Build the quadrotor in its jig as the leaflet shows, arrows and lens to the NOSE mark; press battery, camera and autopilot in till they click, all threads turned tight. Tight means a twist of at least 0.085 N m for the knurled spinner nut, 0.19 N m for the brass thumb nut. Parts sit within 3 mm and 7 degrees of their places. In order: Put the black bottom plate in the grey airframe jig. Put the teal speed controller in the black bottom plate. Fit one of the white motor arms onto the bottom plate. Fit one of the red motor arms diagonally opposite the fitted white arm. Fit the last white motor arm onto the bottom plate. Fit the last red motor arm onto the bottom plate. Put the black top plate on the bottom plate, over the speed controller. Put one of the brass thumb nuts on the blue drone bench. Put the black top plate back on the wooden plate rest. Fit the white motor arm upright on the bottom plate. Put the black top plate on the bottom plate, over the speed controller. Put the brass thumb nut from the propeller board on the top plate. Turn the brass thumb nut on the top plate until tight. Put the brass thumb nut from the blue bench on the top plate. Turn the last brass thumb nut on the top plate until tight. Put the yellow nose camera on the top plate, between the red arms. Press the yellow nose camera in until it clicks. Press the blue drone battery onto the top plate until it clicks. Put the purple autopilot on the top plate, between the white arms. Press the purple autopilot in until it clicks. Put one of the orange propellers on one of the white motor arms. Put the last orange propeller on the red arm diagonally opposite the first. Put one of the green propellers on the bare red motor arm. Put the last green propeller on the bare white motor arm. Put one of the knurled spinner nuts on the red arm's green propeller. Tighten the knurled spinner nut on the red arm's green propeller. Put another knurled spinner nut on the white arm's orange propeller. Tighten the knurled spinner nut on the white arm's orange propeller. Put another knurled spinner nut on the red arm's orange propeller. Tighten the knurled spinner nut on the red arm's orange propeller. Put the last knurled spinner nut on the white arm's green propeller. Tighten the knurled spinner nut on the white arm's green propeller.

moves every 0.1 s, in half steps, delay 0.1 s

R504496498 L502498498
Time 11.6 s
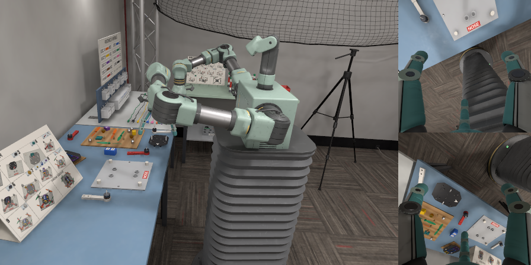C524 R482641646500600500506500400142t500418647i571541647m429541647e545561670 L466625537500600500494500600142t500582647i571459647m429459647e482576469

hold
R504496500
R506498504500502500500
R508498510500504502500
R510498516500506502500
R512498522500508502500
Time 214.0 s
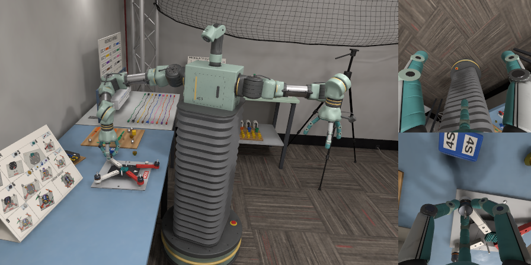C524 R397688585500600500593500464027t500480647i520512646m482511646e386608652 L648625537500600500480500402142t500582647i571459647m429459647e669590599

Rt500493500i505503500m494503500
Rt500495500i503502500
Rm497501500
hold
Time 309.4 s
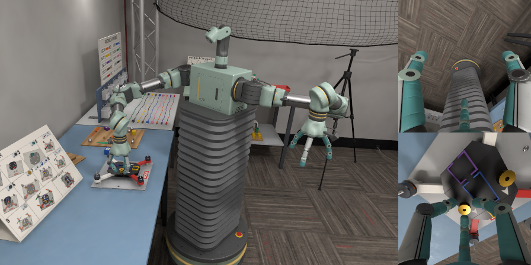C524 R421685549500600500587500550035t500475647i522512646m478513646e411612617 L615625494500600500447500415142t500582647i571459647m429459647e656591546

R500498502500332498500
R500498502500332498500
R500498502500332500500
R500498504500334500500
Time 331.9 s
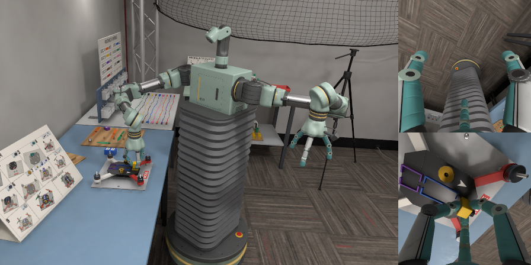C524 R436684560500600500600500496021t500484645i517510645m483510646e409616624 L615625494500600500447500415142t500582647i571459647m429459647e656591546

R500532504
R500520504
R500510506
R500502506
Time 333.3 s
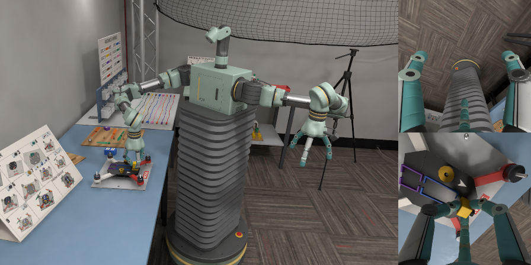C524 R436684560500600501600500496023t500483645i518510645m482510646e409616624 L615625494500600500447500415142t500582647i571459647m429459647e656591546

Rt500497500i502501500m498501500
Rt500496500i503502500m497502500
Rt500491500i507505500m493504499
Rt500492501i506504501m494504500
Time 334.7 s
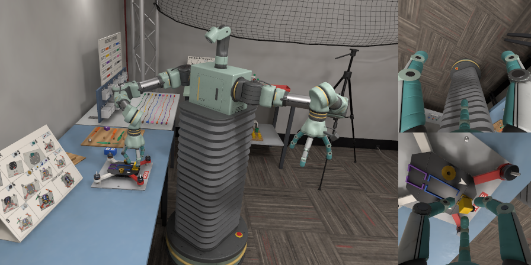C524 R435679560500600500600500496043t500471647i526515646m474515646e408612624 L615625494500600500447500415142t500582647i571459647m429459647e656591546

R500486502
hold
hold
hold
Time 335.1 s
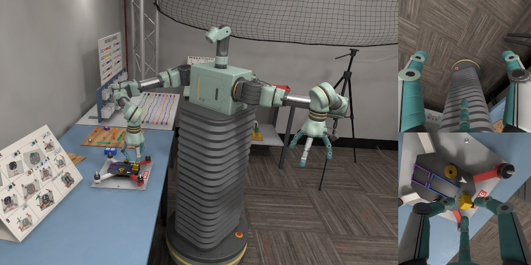C524 R435677559500600501600500496043t500471647i526515646m474515646e408612624 L615625494500600500447500415142t500582647i571459647m429459647e656591546

Rt500504500i497498500m503498500
Rt500505500i496498500m504498500
Rt500505500i496498500
Rt500505500i496498500m504498500
Rt500505500i496497500m504498500
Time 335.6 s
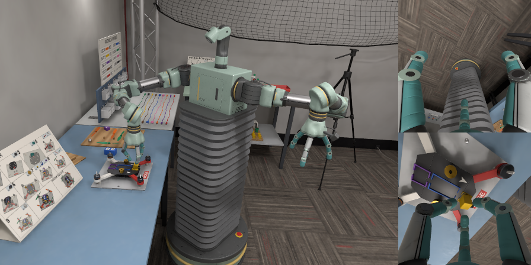C524 R435677559500600501600500496034t500476647i522513646m478513646e408611624 L615625494500600500447500415142t500582647i571459647m429459647e656591546

Rt500505500i496497500
Rt500505500i496497500m504498500
Rt500505500i496498500m504498500
Rt500505500i496498500m504498500
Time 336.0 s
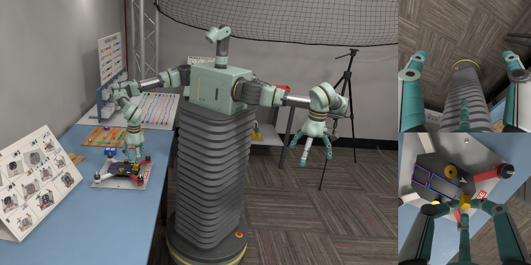C524 R435677559500600501600500496025t500481647i518510647m481511646e408612624 L615625494500600500447500415142t500582647i571459647m429459647e656591546

Rt500505500i496498500m504498500
Rt500505500i496498500m504498500
Rt500505500i496498500m504497500
Rt500505500i496497500m504497500
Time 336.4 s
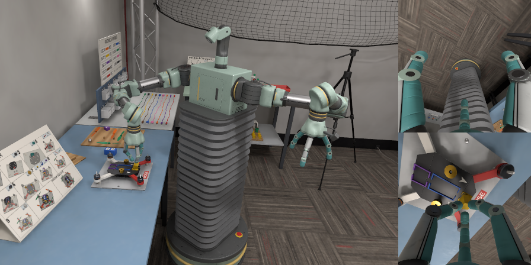C524 R435677559500600501600500496012t500488647i513508647m487508646e408612624 L615625494500600500447500415142t500582647i571459647m429459647e656591546

Rt500505500i496497500m504497500
Rt500505500i495497500m504498500
Ri495498500m504498500
Ri495497500m504497500
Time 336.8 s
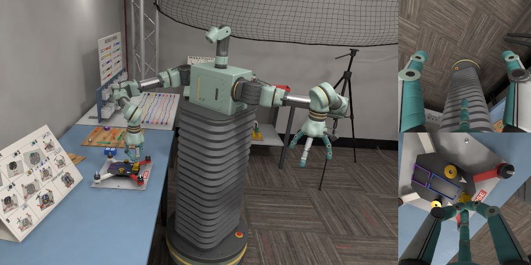C524 R435677559500600501600500496002t500494647i509505647m491505647e408612624 L615625494500600500447500415142t500582647i571459647m429459647e656591546

Ri495497499m505497500
Rt500504498i496497497m503498498
Rt500506497i493496496m505497496
hold
Rm505497497
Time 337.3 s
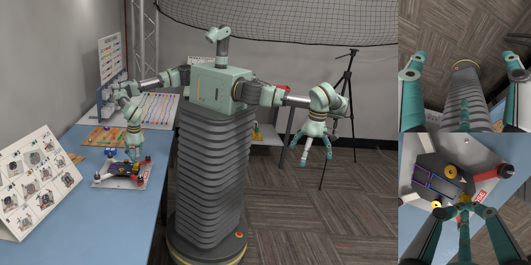C524 R435677559500600501600500496000t500494647i507504648m493505647e408612624 L615625494500600500447500415142t500582647i571459647m429459647e656591546

hold
R500502502
R500510502
R500516504
R500518504t500505497
R500520504i495497497
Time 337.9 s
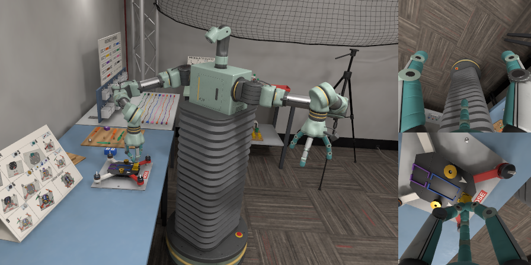C524 R436678559500600501600500496000t500494647i506504647m493505647e408612624 L615625494500600500447500415142t500582647i571459647m429459647e656591546

R498524502t500504497
R498526502t500513492i485491490m515491490
R496530502t500521486i475486481m525485480
R496532502t500525483i471483476m529483475
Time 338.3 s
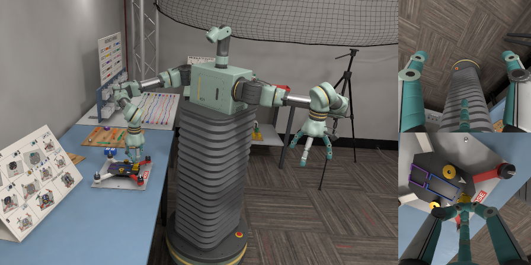C524 R436678560500600500600500496000t500494647i506504645m493504646e408613624 L615625495500600500447500415142t500582647i571459647m429459647e656591545

R496534502t500525484
R496530500i471483477
R496522500
R496514500
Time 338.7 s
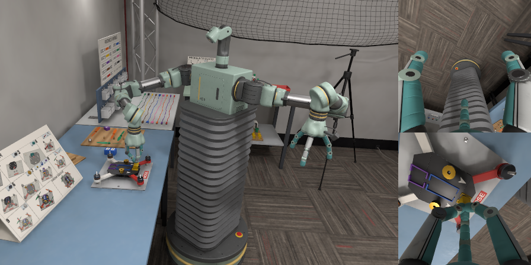C524 R436678560500600500600500496000t500495646i506504645m495504646e408613623 L615625495500600500447500415142t500582647i571459647m429459647e656591545

R496504500
R498500502498500502500
R498500502
Ri471482476
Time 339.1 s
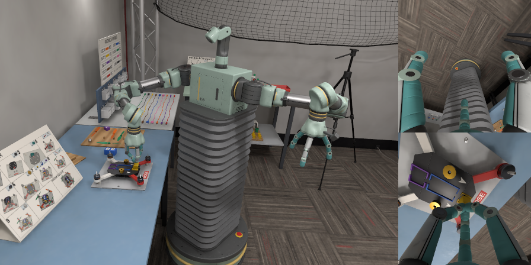C524 R436678559500600501600500496000t500496646i505504646m495504646e408612623 L615625494500600500447500415142t500582647i571459647m429459647e656591545

hold
R498502502
hold
Rm527483477
R498500502t500513490i482488485m517489485
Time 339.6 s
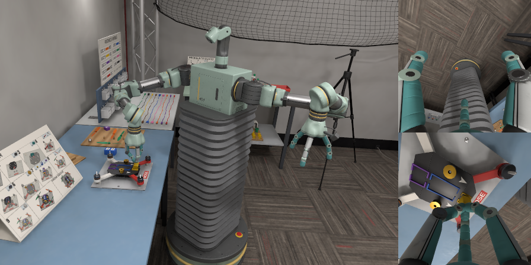C524 R436678559500600500600500496000t500496646i505504646m495504646e408612624 L615625494500600500447500415142t500582647i571459647m429459647e656591546

R498496502500500500500t500491499i503501497m497501497
R500494500502500500500t500477501i519510501m481510501
R502492500506498502500t500479501i520511502m480511502
R504492498508496504500t500483501
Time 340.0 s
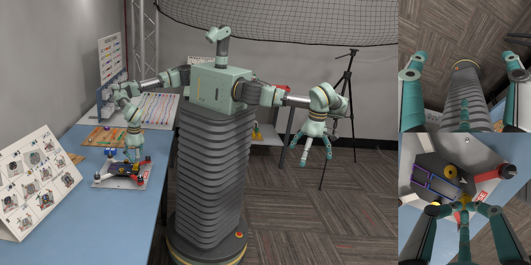C524 R435678559500600501600500496019t500481646i514508645m486508645e408612624 L614625494500600500447500415142t500582647i571459647m429459647e656591546

R506492496510496506500t500493500
R506492494512494506500i503502500
R506490494514494506500
R506492494516492506500
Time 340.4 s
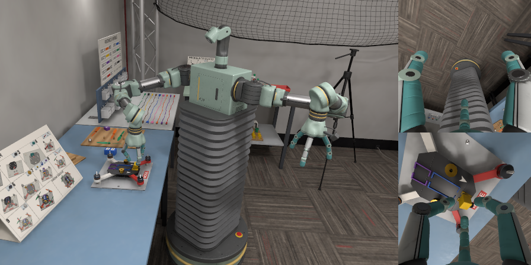C524 R436677558496600507600504499044t500470647i526515647m474515647e409609618 L615625494500600500447500415142t500582647i571459647m429459647e656591546

R506492494516492508500
R508494494518492508500
R508494494518494508500
R508494494516494506500
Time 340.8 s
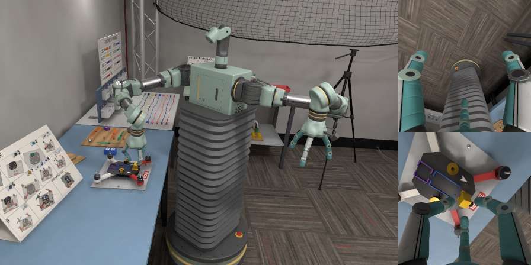C524 R437676557492598516600508504044t500470647i526515647m474515647e413606611 L615625494500600500447500415142t500582647i571459647m429459647e656591546

R506496494514494506500
hold
hold
hold
